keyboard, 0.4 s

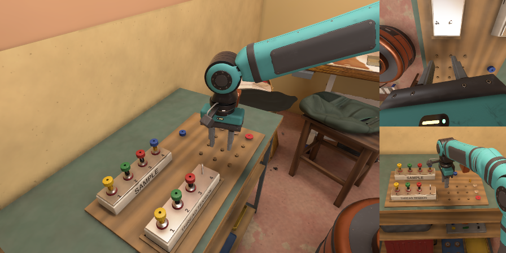R 73 444 513, 0 100 0, -94 0 35, 41. Camera 1279, -3 59 81, 100 4 0

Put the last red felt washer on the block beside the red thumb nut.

> d28 f10 w32 q16
